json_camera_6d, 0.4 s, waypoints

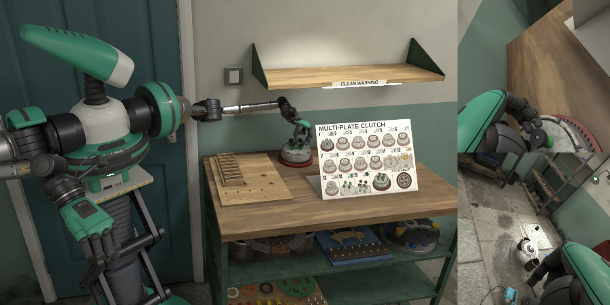R -251 218 740, 10 93 36, 80 14 -58, 5, tips 15 32 125, 16 61 126, 7 43 74, -10 40 66, -21 39 59. L 345 -48 1669, 0 89 45, -94 15 -31, 26, tips 16 -26 124, 23 -67 125, 5 -67 125, -10 -41 63, -21 -39 57. Base. Camera 801, 0 -90 -44
{"right": {"position": [-0.251, 0.218, 0.740], "rotation": [0.591, -0.350, 0.726, 0.800, 0.138, -0.585], "gripper": 0.005, "thumb": [0.015, 0.032, 0.125], "index": [0.016, 0.061, 0.126], "middle": [0.007, 0.043, 0.074], "ring": [-0.010, 0.040, 0.066], "little": [-0.021, 0.039, 0.059]}, "left": {"position": [0.345, -0.048, 1.669], "rotation": [0.341, 0.425, -0.839, -0.940, 0.151, -0.305], "gripper": 0.026, "thumb": [0.016, -0.026, 0.124], "index": [0.023, -0.067, 0.125], "middle": [0.005, -0.067, 0.125], "ring": [-0.010, -0.041, 0.063], "little": [-0.021, -0.039, 0.057]}, "base": [0.000, 0.000, 0.000]}

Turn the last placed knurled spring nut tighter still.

{"right": {"position": [-0.251, 0.218, 0.740], "rotation": [0.591, -0.351, 0.726, 0.800, 0.138, -0.585], "gripper": 0.005, "thumb": [0.015, 0.033, 0.125], "index": [0.016, 0.061, 0.126], "middle": [0.006, 0.043, 0.074], "ring": [-0.010, 0.040, 0.066], "little": [-0.021, 0.039, 0.059]}, "left": {"position": [0.346, -0.048, 1.669], "rotation": [0.678, 0.334, -0.655, -0.735, 0.307, -0.604], "gripper": 0.027, "thumb": [0.016, -0.026, 0.124], "index": [0.023, -0.068, 0.125], "middle": [0.006, -0.068, 0.125], "ring": [-0.010, -0.041, 0.065], "little": [-0.021, -0.039, 0.059]}, "base": [0.000, 0.000, 0.000]}
